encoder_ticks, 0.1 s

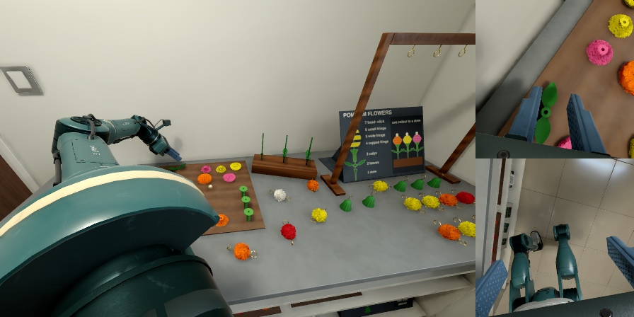R joints 143 35 -112 97 -47 97 -123, 388 -151 374, 0 0 -100, 0 -100 0, 110. L joints 76 101 -105 44 -30 63 -81, 253 786 77, 57 -6 -82, -10 -99 0, 29. Torso joints 349. Base. Head 55 32. Camera 81 73 498, 49 69 -54, 82 -58 0
3681,2445,778,3157,1517,3151,646,110,2912,3198,856,2548,1706,2761,1123,29,349,0,0,2048,2670,2417

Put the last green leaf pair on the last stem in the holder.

3680,2444,778,3156,1517,3151,646,110,2920,3177,819,2497,1744,2784,1085,29,349,0,0,2048,2670,2416
